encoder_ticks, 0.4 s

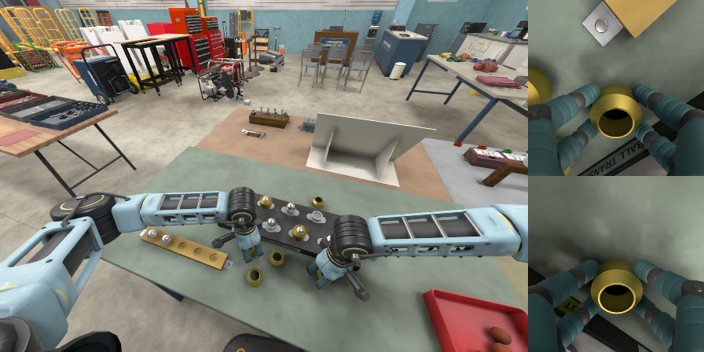R joints 100 44 -124 130 -103 65 144, 327 -139 869, 0 0 -100, -54 84 0, 28, tips 19 -22 131, 19 23 132, -19 23 131, -19 -21 131. L joints 65 39 -86 117 -113 89 114, 373 95 869, 0 0 -100, 80 60 0, 27, tips 19 22 131, 19 -22 131, -19 -23 132, -19 22 131. Torso joints 715. Base. Camera 135 11 1420, 72 10 -69, 14 -99 0
3184,2550,640,3532,879,2789,3691,28,19,-22,131,19,23,132,-19,23,131,-19,-21,131,2790,2492,1072,3383,768,3056,3350,27,19,22,131,19,-22,131,-19,-23,132,-19,22,131,715,0,0,2048

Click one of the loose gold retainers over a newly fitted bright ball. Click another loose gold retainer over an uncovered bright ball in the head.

3194,2554,647,3540,892,2797,3690,0,19,2,121,19,-12,114,-19,-11,115,-19,13,114,2797,2493,1080,3391,778,3066,3354,6,19,0,122,19,8,117,-19,9,116,-19,-9,116,715,0,0,2048
